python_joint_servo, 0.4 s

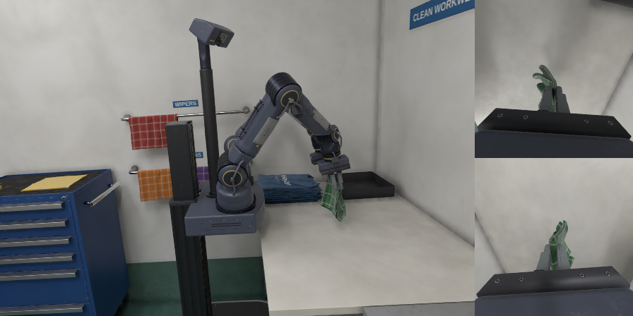R joints 1 32 23 108 -45 44 -40, 471 -103 1004, 20 8 -98, -98 2 -20, 11. L joints 1 41 36 103 -57 53 -24, 472 34 1005, 21 -8 -97, 98 2 21, 7. Torso joints 579. Base. Camera 119 -1312 1420, -3 97 -22, 100 2 -7
right.servo_j([0.020, 0.561, 0.397, 1.882, -0.792, 0.774, -0.698])
right.gripper.move(0.011)
left.servo_j([0.024, 0.724, 0.636, 1.806, -0.995, 0.922, -0.419])
left.gripper.move(0.007)
torso.move(0.579)
base.move(0.000, 0.000, 0.000)

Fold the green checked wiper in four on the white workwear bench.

right.servo_j([0.019, 0.561, 0.397, 1.882, -0.793, 0.774, -0.697])
right.gripper.move(0.007)
left.servo_j([0.024, 0.724, 0.636, 1.806, -0.995, 0.922, -0.420])
left.gripper.move(0.004)
